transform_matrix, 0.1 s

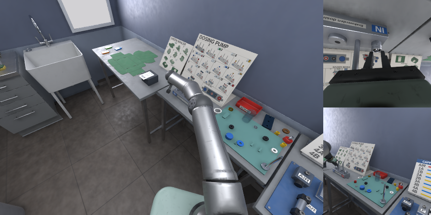R 842 243 80, 62 -18 -77, 28 96 0, 22. Base. Camera 9 169 729, 65 17 -74, 25 -97 0
matrix: -0.737 0.277 0.616 0.842 0.210 0.961 -0.181 0.243 -0.642 -0.004 -0.766 0.080; gripper: 0.022
base: 0.000 0.000 0.000

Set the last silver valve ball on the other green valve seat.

matrix: -0.737 0.278 0.616 0.842 0.211 0.961 -0.181 0.243 -0.643 -0.004 -0.766 0.080; gripper: 0.030
